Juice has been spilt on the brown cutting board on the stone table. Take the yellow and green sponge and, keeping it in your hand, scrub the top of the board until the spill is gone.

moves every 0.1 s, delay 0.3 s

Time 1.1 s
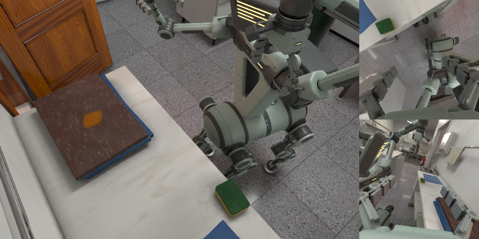C554 R490623460551507414415491448116e485696537 L558621374500600500463500593116e633600370

hold
R505503489502500500500
R512508472505501501496
R516511459507501502500
R518512455508501502495
R518513455508502502500
R518514455507502502500
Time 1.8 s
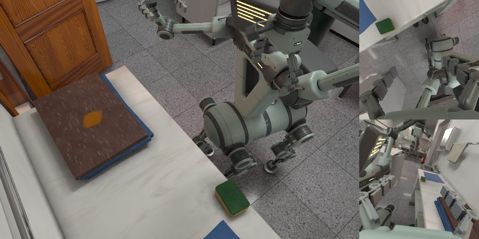C554 R493626451550512414414493449116e484695535 L558621374500600500463500593116e633600370

R518514455507501501500
R517515454507501501496
R517515454506502502500
R517515455506502502497
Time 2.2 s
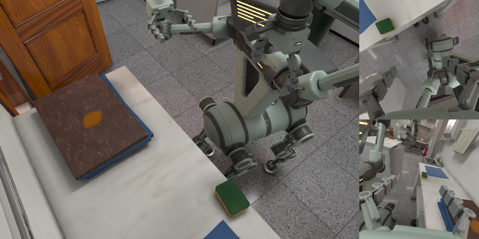C554 R501632431549524416414497449111e481691526 L558621374500600500463500593116e633600370

R516516455506501502500
R516517454506501502500
R516517454506501502500
R515517455505502502497
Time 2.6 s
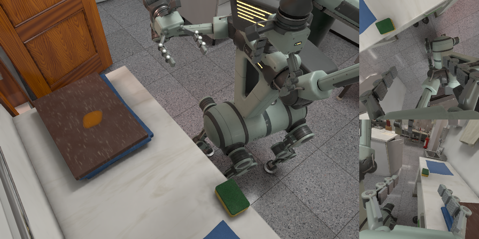C554 R509638411547533418413500450104e478686515 L558621374500600500463500593116e633600370

R515517455504502502500
R515518455505501502500
R514519455505501502500e507494463
R514519455504501502496
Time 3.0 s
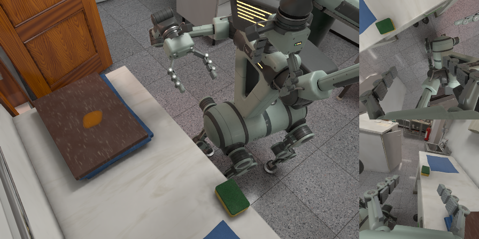C554 R516646390545542421413501451101e478681500 L558621374500600500463500593116e633600370

R514520455503501502500
R513520455503501502500
R512521455503501502500
R512522455502501502500
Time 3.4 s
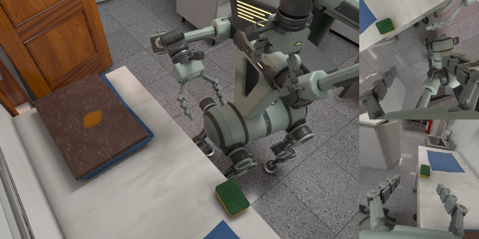C554 R522654370543549424412502452097e481678484 L558621374500600500463500593116e633600370

R512522456502502502500
R512522456502502502500
R511521458501501502500
R509520463501501502500
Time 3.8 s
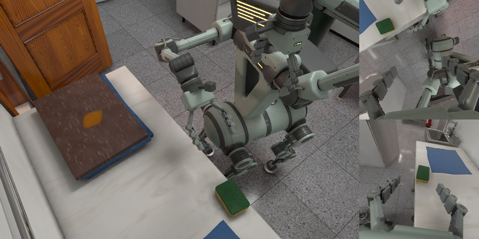C554 R528664350541554426412502452097e487675469 L558621374500600500463500593116e633600370

R505513475
R502505490
hold
hold
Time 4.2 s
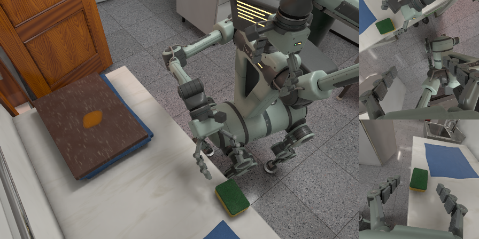C554 R532673333539557428412501453097e495674455 L558621374500600500463500593116e633600370

R500502498500500500497
R504512490
R509522481
R511527477
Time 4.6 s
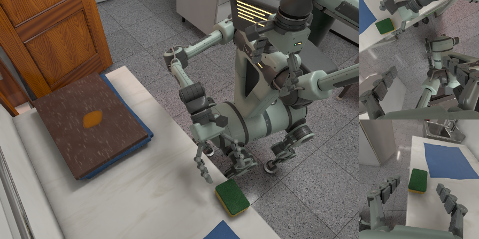C554 R532674332538557427411500454097e497674453 L558621374500600500463500593116e633600370

R511526478
R508519484499501501486
R505512490
R502506495500500500500
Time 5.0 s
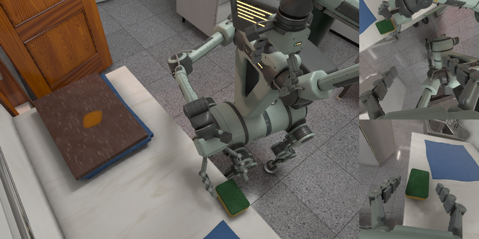C554 R536683324539557427412501453094e501677448 L558621374500600500463500593116e633600370

hold
hold
R500500500500500500461
R500500500
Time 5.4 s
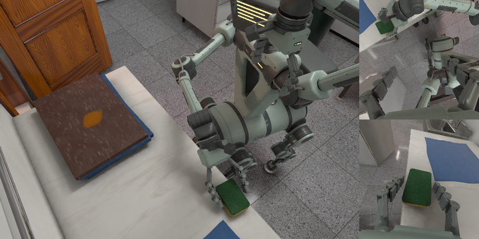C554 R538688320538557427411500454081e505680445 L558621374500600500463500593116e633600370

hold
hold
hold
hold
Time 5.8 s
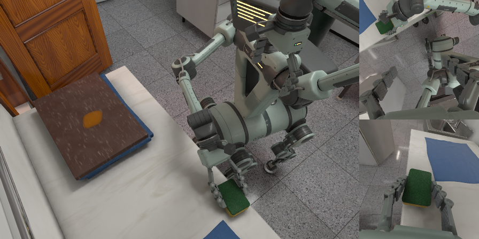C554 R538688320538557427411500454059e505680445 L558621374500600500463500593116e633600370

hold
R500501500500500500497
hold
hold
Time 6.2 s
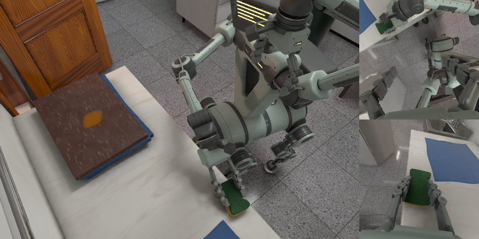C554 R538688320538557427411500454044e505679445 L558621374500600500463500593116e633600370

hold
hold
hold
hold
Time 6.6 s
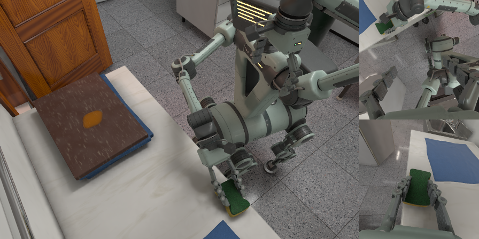C554 R538687320538556427411500454044e505680445 L558621374500600500463500593116e633600370

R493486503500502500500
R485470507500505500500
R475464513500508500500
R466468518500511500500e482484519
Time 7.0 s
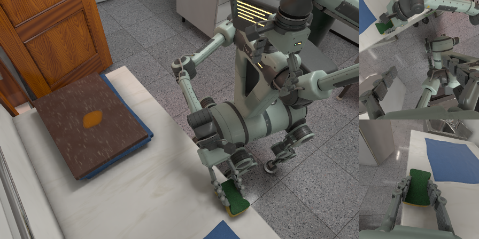C554 R538687320538557427411500454043e505680445 L558621374500600500463500593116e633600370

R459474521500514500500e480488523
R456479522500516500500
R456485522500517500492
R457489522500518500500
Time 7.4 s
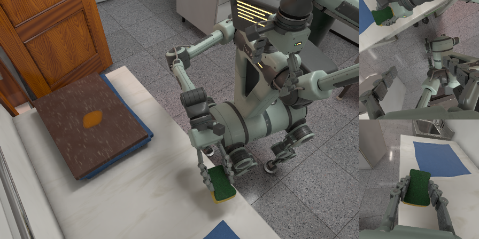C554 R525672327527556422405500467048e499672451 L558621374500600500463500593116e633600370

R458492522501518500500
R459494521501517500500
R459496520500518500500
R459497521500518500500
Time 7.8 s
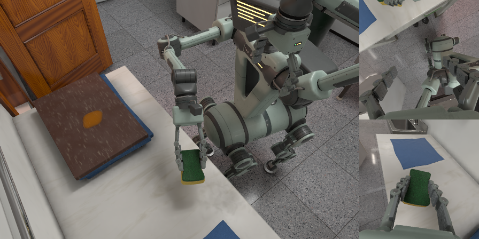C554 R506666337505556417400500494048e490667463 L558621374500600500463500593116e633600370

R459498522500518500500
R458500522500518500500
R458502522501518500500
R457503522501518500496
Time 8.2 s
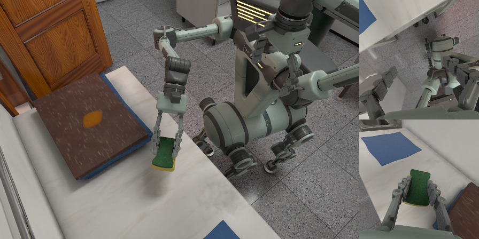C554 R487664347482556419402500522043e486663472 L558621374500600500463500593116e633600370

R456504523500517500509
R454506525500517500500
R454508525500516500500
R454510524500515500500
